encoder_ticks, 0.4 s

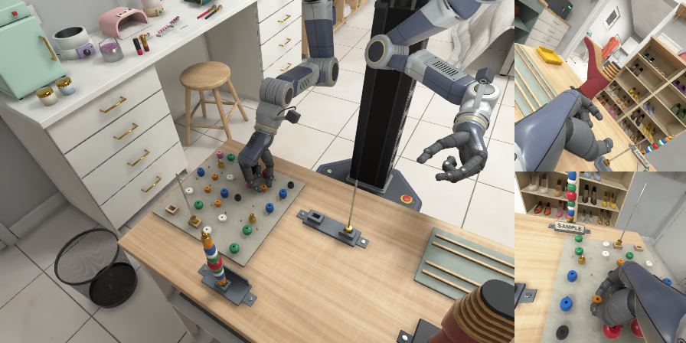R joints -43 14 38 93 -10 -62 35, 542 -115 25, 15 34 -93, 91 -42 0, 4, tips 15 34 124, 16 61 125, 6 44 71, -9 40 63, -21 39 56. L joints 87 -39 -34 120 62 -58 -5, 445 235 172, 78 -60 -18, -61 -79 0, 21, tips 15 -21 125, 15 -72 125, 6 -44 74, -10 -40 66, -22 -39 60. Torso joints 556. Base. Camera 992 237 652, -55 -45 -71, -55 83 -9
1560,2206,2486,3106,1934,1347,2448,4,15,34,124,16,61,125,6,44,71,-9,40,63,-21,39,56,3039,1609,1662,3415,2754,1388,1995,21,15,-21,125,15,-72,125,6,-44,74,-10,-40,66,-22,-39,60,556,0,0,2048

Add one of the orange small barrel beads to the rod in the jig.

1561,2210,2485,3116,1933,1334,2445,0,15,41,122,16,55,123,6,44,66,-10,41,59,-21,39,54,3039,1609,1662,3415,2753,1388,1996,21,15,-21,125,15,-72,125,6,-44,74,-10,-40,66,-21,-39,60,556,0,0,2048
